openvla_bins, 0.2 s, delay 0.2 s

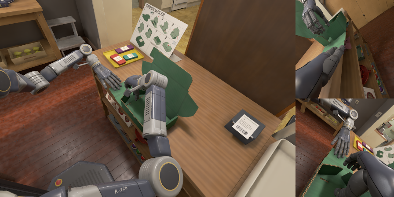R -81 -29 718, -16 53 83, -57 -74 36, 64, tips 15 7 124, 21 86 125, 3 87 126, -13 87 122, -27 89 109. L -255 -75 888, 12 72 68, -79 -35 51, 29, tips 56 -104 74, 26 -143 97, 6 -154 102, -18 -145 97, -40 -123 85. Base. Camera 1485, 7 -63 -77

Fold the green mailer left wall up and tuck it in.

131 142 136 125 129 126 171 128 128 128 128 128 128 128 128 128 128 128 128 128 128 128 128 128 128 128 128 128 38 128 128 128 128 128 128 127 128 128 129 128 128 128 128 128 128 128 128
